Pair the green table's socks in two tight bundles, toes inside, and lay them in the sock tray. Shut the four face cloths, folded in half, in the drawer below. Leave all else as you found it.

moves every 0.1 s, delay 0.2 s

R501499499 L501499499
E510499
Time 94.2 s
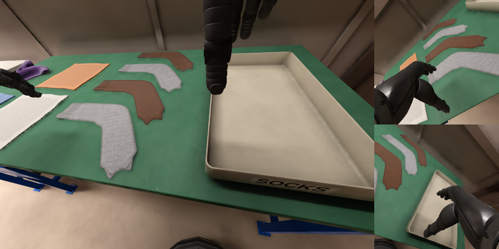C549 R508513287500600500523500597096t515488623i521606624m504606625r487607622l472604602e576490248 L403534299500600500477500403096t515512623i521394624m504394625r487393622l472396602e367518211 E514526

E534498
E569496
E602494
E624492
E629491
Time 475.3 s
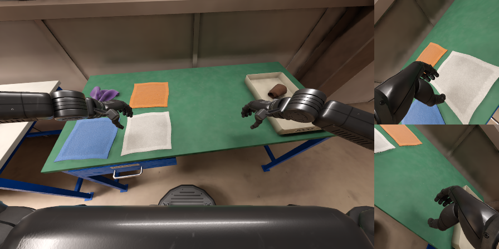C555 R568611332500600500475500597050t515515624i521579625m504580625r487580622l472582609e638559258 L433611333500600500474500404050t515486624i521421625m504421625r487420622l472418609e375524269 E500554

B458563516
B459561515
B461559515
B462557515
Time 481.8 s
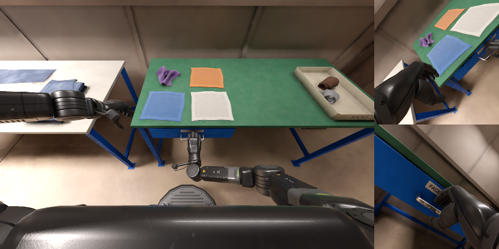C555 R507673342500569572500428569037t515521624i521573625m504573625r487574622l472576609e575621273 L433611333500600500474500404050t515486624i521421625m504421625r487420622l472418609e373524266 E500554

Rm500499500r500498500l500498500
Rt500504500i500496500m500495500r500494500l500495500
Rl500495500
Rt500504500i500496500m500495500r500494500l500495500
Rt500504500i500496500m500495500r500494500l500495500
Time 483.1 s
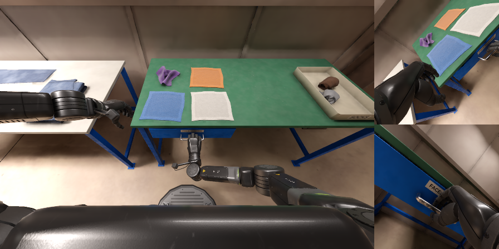C555 R507673343500569572500428569012t515532624i521561625m504558625r487556622l472560609e575621274 L433611333500600500474500404050t515486624i521421625m504421625r487420622l472418609e373524266 E500554

Rt500505500i500496500m500495500l500496500
Rt499500500i500496500
Ri500496500
R500499500500501501500i500495500
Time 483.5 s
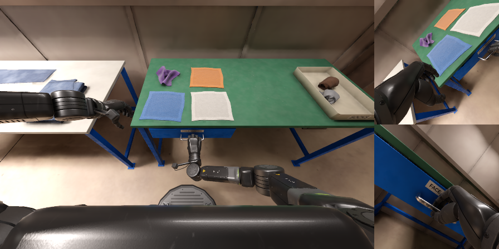C555 R507673343500569572500428569004t515535625i521556625m504551625r487552622l472554609e575621274 L433611333500600500474500404050t515486624i521421625m504421625r487420622l472418609e373524266 E500554

Rt501512497i500497499m500498499r501497499
Rt503525491i500491495m500494497r501496498l501499500
R501500500500500500500t504535483i499487492m501492495r501495498l501498499
Rt504534483i499487493m501493496r501494497l501497499
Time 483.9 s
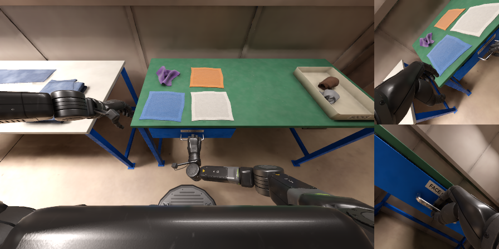C555 R507673343500570572501428570000t515536624i521551625m504549625r487551622l472554609e575621273 L433611333500600500474500404050t515486624i521421625m504421625r487420622l472418609e373524266 E500554

Rt504532484l501496499
hold
hold
Ri497489495l501495498
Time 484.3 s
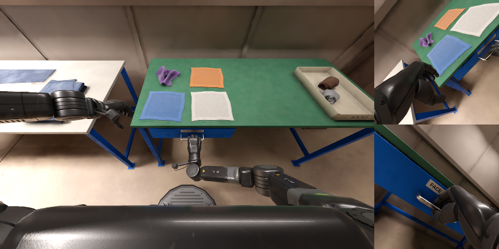C555 R507674343501570572500428570000t516539623i523549623m505546623r488550621l472555610e575621273 L433611333500600500474500404050t515486624i521421625m504421625r487420622l472418609e373524266 E500554

hold
R500495499
R499494499
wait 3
R499495497
R500495494m500496498l502496499
R500495492
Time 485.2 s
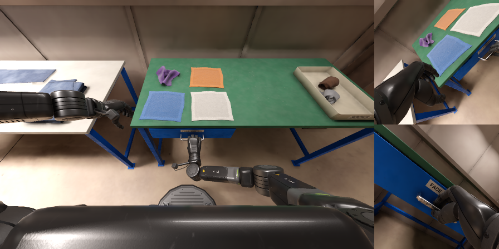C555 R507673342501570572500428570000t516538624i523548623m505546623r488550621l472554609e574621273 L433611333500600500474500404050t515486624i521421625m504421625r487420622l472418609e373524266 E500554

R499495490
R499495489e502500500
R499495489
R499495490
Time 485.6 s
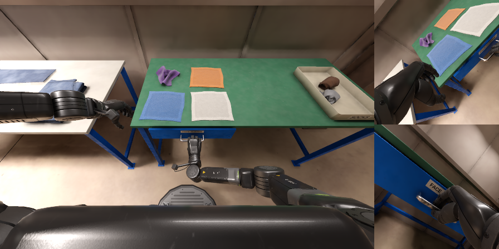C555 R507673340501569572500428569000t516539624i523549623m505547624r488550621l473555610e575621272 L433611333500600500474500404050t515486624i521421625m504421625r487420622l472418609e373524266 E500554

R499495490
R499495490
R500495490
R500495490
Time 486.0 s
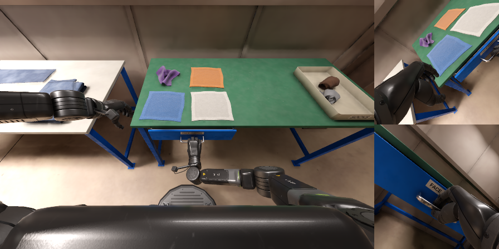C555 R507673338501569572500428569000t516539624i523549623m505547624r488550621l473555610e575621272 L433611333500600500474500404050t515486624i521421625m504421625r487420622l472418609e373524266 E500554

R499495490t504532484l502495498
R499495491
hold
hold
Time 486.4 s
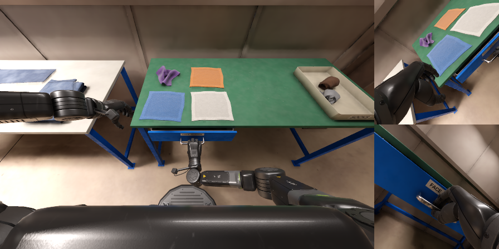C555 R507673336501569572500428569000t516539624i523549623m505546624r488550621l473555610e576622271 L433611333500600500474500404050t515486624i521421625m504421625r487420622l472418609e373524266 E500554

hold
Ri497489494m500494496r501496498l500498499
R500496493
R500496489
R500496482
R500496478
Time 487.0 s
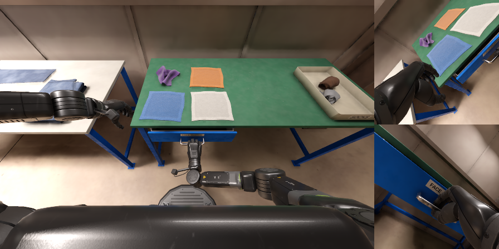C555 R507673335500569572500428569000t516539623i522549623m506546624r488550622l472555609e576622270 L433611333500600500474500404050t515486624i521421625m504421625r487420622l472418609e373524266 E500554

R500496475
R500496474
R500496474
R500496475
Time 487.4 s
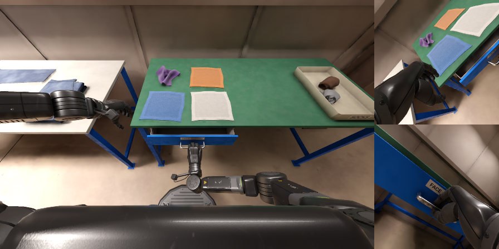C555 R507673328500569572500428569000t516539623i522549623m506546623r488550622l472555609e577623267 L433611333500600500474500404050t515486624i521421625m504421625r487420622l472418609e373524266 E500554

R500496475
R500496475
R500496474
R500496474
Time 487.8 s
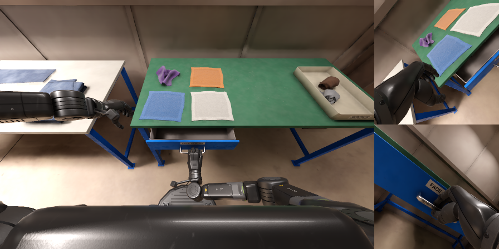C555 R507673320500569572500428569000t516539623i522549623m506546623r488550622l472555609e578624263 L433611333500600500474500404050t515486624i521421625m504421625r487420622l472418609e373524266 E500554

R500496474
R500496474
R500496474
R500496474
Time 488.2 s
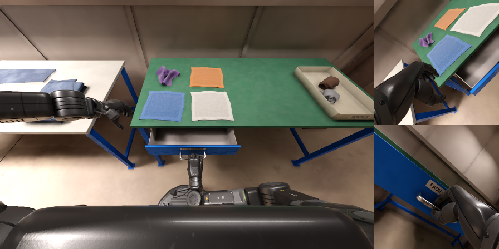C555 R507673312500569572500428569000t516539624i522549623m506546623r488550622l472555609e579626259 L433611333500600500474500404050t515486624i521421625m504421625r487420622l472418609e373524266 E500554

R500496475
R500496475
R500496475
R500496474
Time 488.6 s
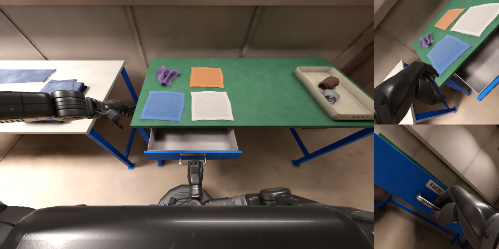C555 R506673304500569572500428569000t516539623i522549623m506546623r488550622l472555609e579627255 L433611333500600500474500404050t515486624i521421625m504421625r487420622l472418609e373524266 E500554

R500496474
R500496474
R500496474
R500496474
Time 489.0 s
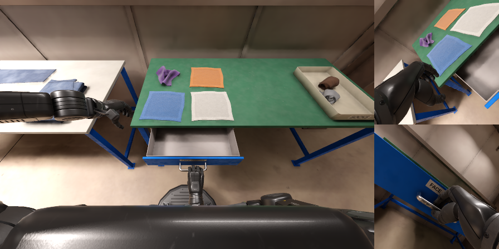C555 R506673296500569572500428569000t516539624i522549623m506546623r488550622l472555609e579628251 L433611333500600500474500404050t515486624i521421625m504421625r487420622l472418609e373524266 E500554

R500496474
R501496474
R501496476
R501496479
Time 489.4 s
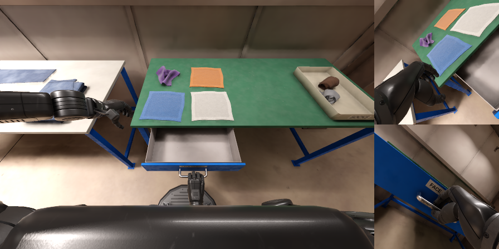C555 R506673288500569572500428569000t516539624i522549623m506546623r488550622l472555609e579629246 L433611333500600500474500404050t515486624i521421625m504421625r487420622l472418609e373524266 E500554

R500496483
R500496486
R501496490
hold
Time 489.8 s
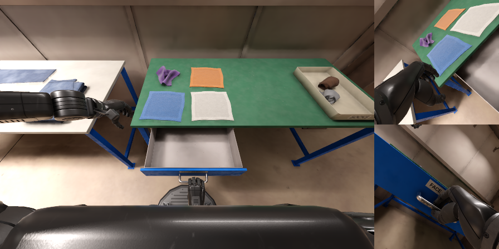C555 R506673282500569572500428569000t516539624i522549623m506546623r488550622l472555609e579629243 L433611333500600500474500404050t515486624i521421625m504421625r487420622l472418609e373524266 E500554

hold
hold
R501499500500500500500
hold
hold
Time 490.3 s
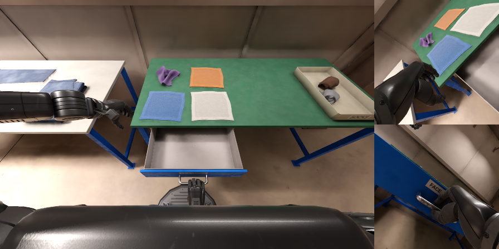C555 R507673281500569572500428569000t516539624i522549623m506546623r488550622l472555609e579629242 L433611333500600500474500404050t515486624i521421625m504421625r487420622l472418609e373524266 E500554

hold
R501499501500500500500
hold
hold
Rm499495497
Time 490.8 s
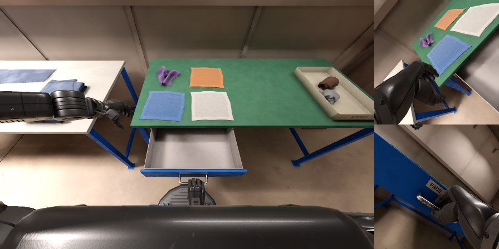C555 R506674282500569573499427569000t516539623i522549623m506546623r488550621l472555609e579629242 L433611333500600500474500404050t515486624i521421625m504421625r487420622l472418609e373524267 E500554

Rt503524489i498491496m499496498r500498499l500498500
Rt501508497i499498499m500499499r500499500l500499500
R501499500t500499500i501501500m501501500r500501500l500501500
Rt500498500i501502500m501502500r500501500l500502500
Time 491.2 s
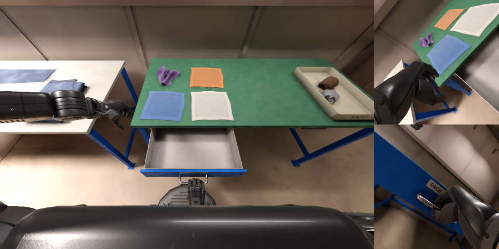C555 R506674282501568573499427568000t516539623i522549623m504546623r488549621l472555609e579629242 L433611333500600500474500404050t515486624i521421625m504421625r487420622l472418609e373524267 E500554

Rt500498500i501502500m501502500r500502500l500502500
Ri500502500m501503500r500503500l500503500
Rt500495500i500506501m501508501r500508500l500506499
Rt500489500i500513501m500512500r500516501l499511500
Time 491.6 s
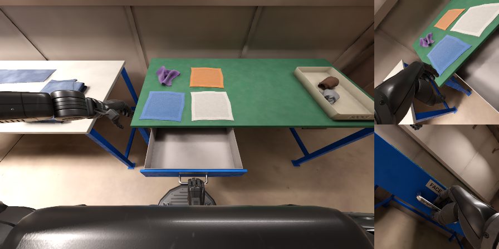C555 R506673282500568573499427568000t516536624i522551623m506548623r488551621l472557610e579629242 L433611333500600500474500404050t515486624i521421625m504421625r487420622l472418609e373524267 E500554

Rt500487500i499517501m499515501r500513500l501510500
Rt500491500i499513501m498514501r500509500l500510500
Rt500496501i499507501m498511502r500507500
hold
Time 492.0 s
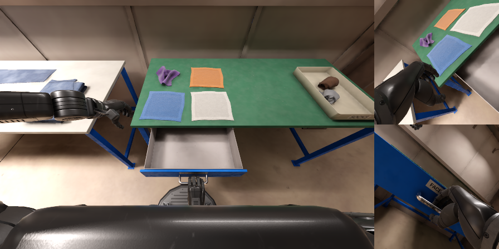C555 R506673282500569573500427569025t515525624i522566624m506563624r488566622l473569609e579629242 L433611333500600500474500404050t515486624i521421625m504421625r487420622l472418609e373524267 E500554

Ri500501500
Ri500501500
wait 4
R501501502499500501500
R501502502499501501500
hold
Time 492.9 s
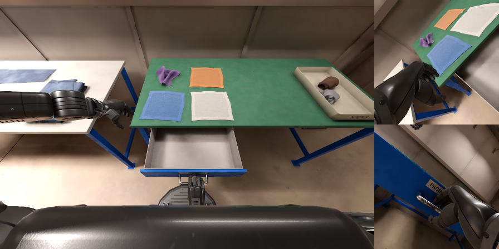C555 R506674282500569573499427569034t515522625i521571625m504571625r488572622l472573609e579629242 L433611333500600500474500404050t515486624i521421625m504421625r487420622l472418609e373524267 E500554

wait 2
Rm500501500
R501499503 B498500500
R501499506 B496500500
R501499508 B493500500
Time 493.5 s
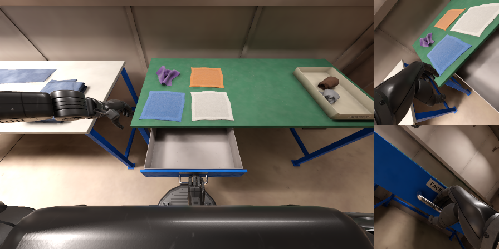C555 R507674282501569572501428569034t515522625i521571625m504571625r488572622l472573609e578629242 L433610333500600500474500404050t515486624i521421625m504421625r487420622l472418609e373524267 E500554

R501500510 B491500500
R501500513m500502500 B489500500
R501500515 B487500500
R501499517 B485500500
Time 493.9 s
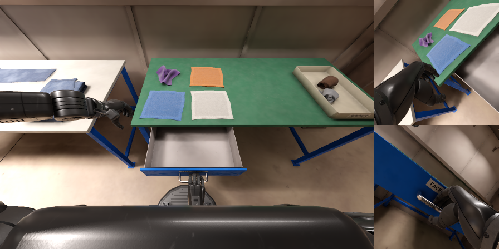C555 R507674284501569572501428569034t515522625i521571625m504571625r488572622l472573609e579629243 L433611333500600500474500404050t515486624i521421625m504421625r487420622l472418609e373524266 E500554

R501499518 B484500500
R500499518 B484500500
R500500518 B484500500
R500500517m500502501 B485500500
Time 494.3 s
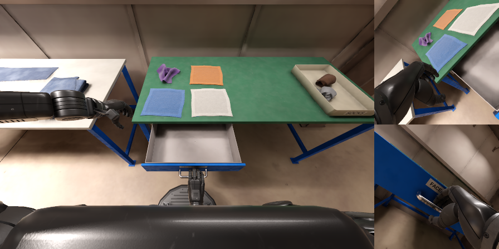C555 R507674290501569572501428569034t515522625i521571625m504571625r488572622l472573609e579629246 L433611333500600500474500404050t515486624i521421625m504421625r487420622l472418609e373524267 E500554

R501500516 B486500500
R501499515e501498510 B488500500
R501499513 B489500500
R501500511m499501500 B491500500
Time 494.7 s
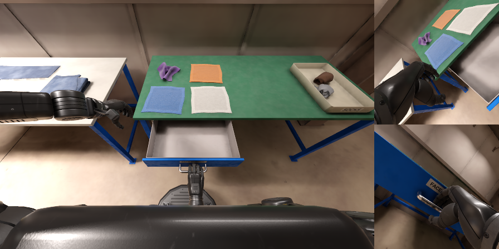C555 R507674296501569572501428569034t515522625i521571625m504572625r488572622l472573609e579628249 L433610333500600500474500404050t515486624i521421625m504421625r487420622l472418609e373524267 E500554

R500500508 B493500500
R501500505
hold
R501500502
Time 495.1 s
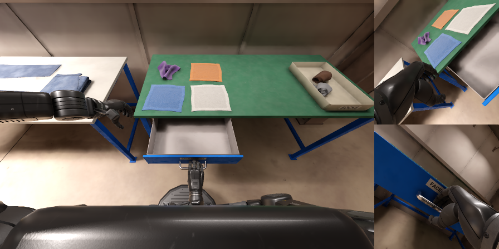C555 R507674300501569572501428569034t515522625i521571625m504572625r488572622l472573609e579628251 L433610333500600500474500404050t515486624i521421625m504421625r487420622l472418609e373524267 E500554

hold
Rm501501501
Rm501502501
hold
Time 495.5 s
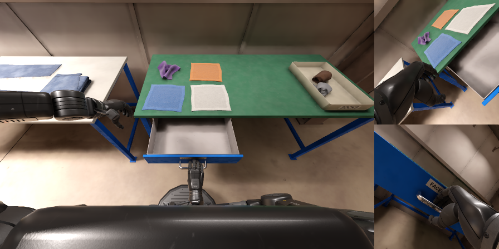C555 R507674301501569572501428569034t515522625i521571625m504571625r488572622l472573609e579628251 L433611333500600500474500404050t515486624i521421625m504421625r487420622l472418609e373524267 E500554

hold
R501494497497499500500t500499499i500501500m500503500r500501500l500501500
R501487493494497500500
R502478492490495500500t500499500m500503500l500501500
R504472494487494499500m500499500
R506467498486494499500
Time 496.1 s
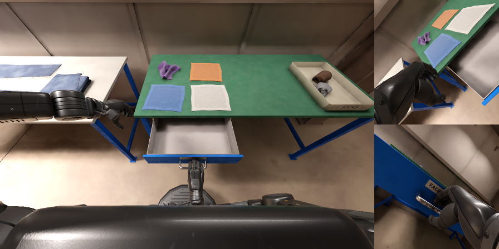C555 R507672299500571570500430571036t515522624i521572625m504573626r488573622l472574609e581627251 L433611333500600500474500404050t515486624i521421625m504421625r487420622l472418609e373524267 E500554

R509466500485494499500e527485512
R512467503486494499500
R514467505488495499500
R517468509489496499500
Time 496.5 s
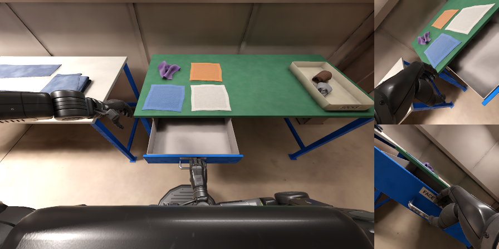C555 R508661297496583556493444582036t515521624i521572625m504572625r488573622l473574609e591623253 L433610333500600500474500404050t515486624i521421625m504421625r487420622l472418609e373524267 E500554

R519469512490497499500
R520471515490497498500e523479517
R521474516490497498500t500502500i500498500m500498500r500498500l500498500e522477519
R520476516492497499500t500504500i500499500
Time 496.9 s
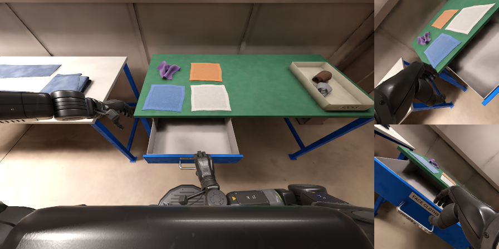C555 R514650299494590542488457589036t515521624i521572625m504572625r488573622l473574609e600617258 L433611333500600500474500404050t515486624i521421625m504421625r487420622l472418609e373524267 E500554

R520479516493498499500t500502500i500499500
R520480517494499499500
R521481518495500499500
R521481520495500499500
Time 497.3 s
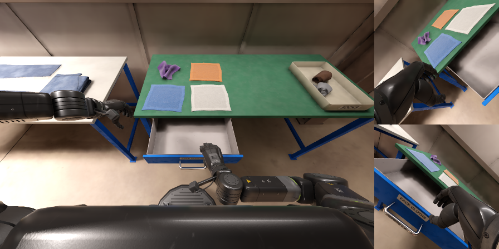C555 R521641305494595532483468593032t516524624i521571625m504570625r488571622l473573609e608608263 L433611333500600500474500404050t515486624i521421625m504421625r487420622l472418609e373524266 E500554

R521482521495499499500
R521482523495499499500
R521483524495499499500
R521484525495500499500
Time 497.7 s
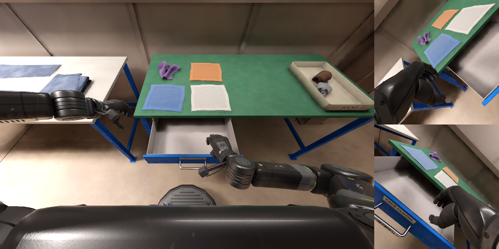C555 R529634312496597525482475595032t515524624i521571625m504570625r488571622l473573609e615599267 L433611333500600500474500404050t515486624i521421625m504421625r487420622l472418609e372524266 E500554

R522485526495500499500e515471506
R522487528495499499500
R523488529495499499500
R523490530495499499500
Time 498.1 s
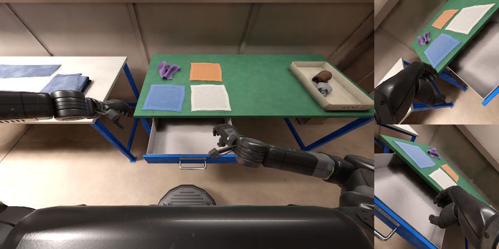C555 R537628320497598518481482596032t515524624i521571625m504570625r488571622l473573609e621588269 L433611333500600500474500404050t515486624i521421625m504421625r487420622l472418609e372524266 E500554

R522491530495500499500
R519494527496500500500
R514495521497500500500
R509498511
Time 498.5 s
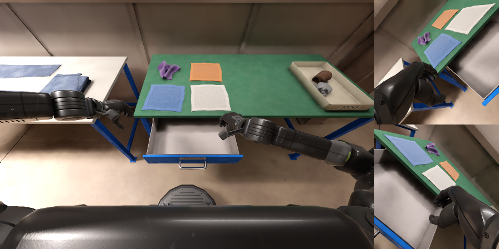C555 R546624331498599511480489597032t515524624i521571625m504570625r488571622l473573609e625580270 L433611333500600500474500404050t515486624i521421625m504421625r487420622l472418609e372524266 E500554

hold
hold
hold
hold
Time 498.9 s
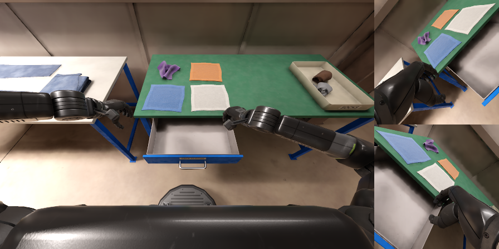C555 R550623337498600508480491598032t515524624i521571625m504570625r488571622l473573609e625577270 L433611333500600500474500404050t515486624i521421625m504421625r487420622l472418609e372524266 E500554

R500499500
B503500500
B514500500
B528500501
B542499501
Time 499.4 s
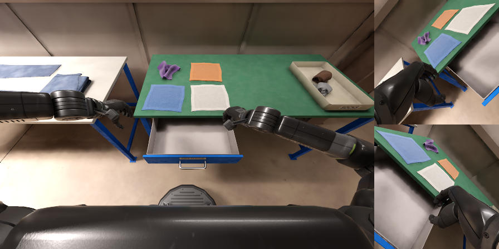C555 R550623337498600509480491598032t515524624i521571625m504570625r488571622l473573609e625577271 L433611333500600500474500404050t515486624i521421625m504421625r487420622l472418609e372524267 E500554

B551499501
B556499501
B555499501
B549499501
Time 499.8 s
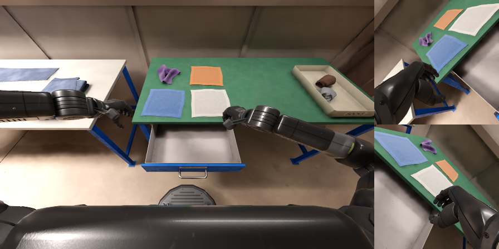C555 R550623338498600509480491598032t515524624i521571625m504570625r488571622l473573609e625578272 L433611334500600500474500403050t515486624i521421625m504421625r487420622l472418609e373524268 E500554

B539500501
B526500501
hold
hold
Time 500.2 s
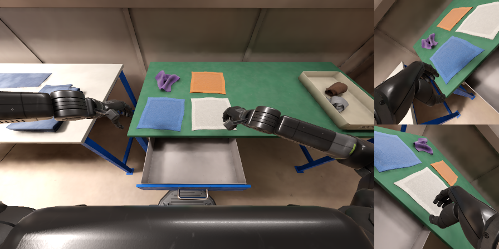C555 R549623336498600508480492598032t515524624i521571625m504570625r488571622l473573609e625577269 L433611332500600500474500404050t515486624i521421625m504421625r487420622l472418609e372524264 E500554

hold
hold
hold
hold
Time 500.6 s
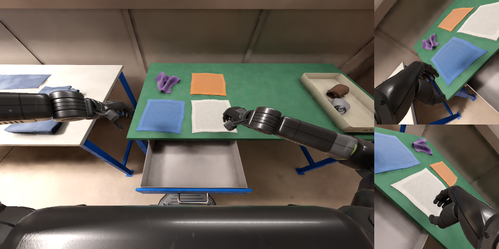C555 R550623336498600509480491598032t515524624i521571625m504570625r488571622l473573609e626577270 L433610332500600500474500404050t515486624i521421625m504421625r487420622l473418609e372524266 E500554

hold
hold
hold
hold
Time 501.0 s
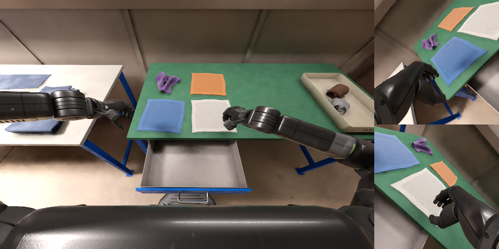C555 R550623337498600509480491598032t515524624i521571625m504570625r488571622l473573609e625577270 L433611333500600500474500404050t515486624i521421625m504421625r487420622l472418609e372524266 E500554

L498499500500499500500
L494498503501497500500
L487497505502495500500
L479495507502492499500
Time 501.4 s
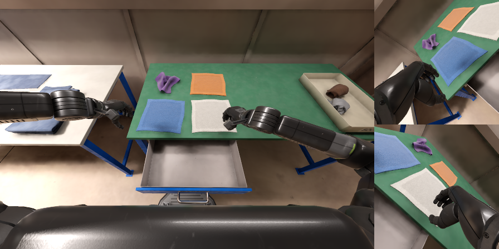C555 R549623337498600509480491598032t515524624i521571625m504570625r488571622l473573609e625577271 L433611333500600500474500403050t515486624i521421625m504421625r487420622l473418609e372524266 E500554

L472494507503490499500
L467493508503487498500
L463495507503485498500
L459497507503483497500e489521474
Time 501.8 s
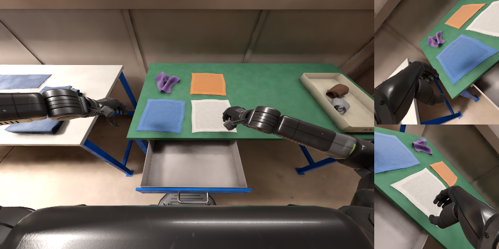C555 R549623337498600509480491598032t515524624i521571625m504570625r488571622l473573609e625577270 L426609336501600503483503401050t515486624i521421625m504421625r487420622l472418609e369527261 E500554

L457499506503482496500e489527472
L458503504503481494500e490534472
L462508503502480492500
L468514502501481490500
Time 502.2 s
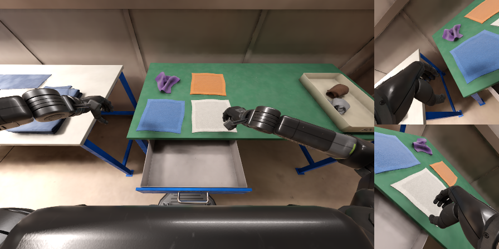C555 R550623337498600509480491598032t515524624i521571625m504570625r488571622l473573609e625577270 L411608339504600507504507400050t515486624i521421625m504421625r487420622l472418609e365535251 E500554

L476519502500482488500e499555482
L487524504499484487500e503561489
L500528507497486486500e508563498
L515531512496489484500
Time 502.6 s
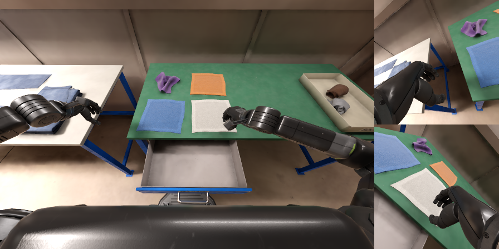C555 R550623337498600509480491598032t515524624i521571625m504570625r488571622l473573609e626577271 L398613340515598511530506405050t515486624i521421625m504421625r487420622l472418609e363553242 E500554

L530531517496493483500
L545530522496497483500
L558526526496500485500
L572521529496503486500e536550543
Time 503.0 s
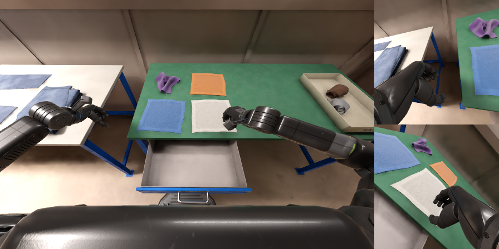C555 R550623337498600509480491598032t515524624i521571625m504570625r488571622l473573609e626578271 L403624344533594510544494411050t515486624i521421625m504421625r487420622l472418609e367577244 E500554

L583514531497507488500e540541549
L590506531498510491500e543532554
L595498528499512493500e547523556
L598490524499514495500e549515557
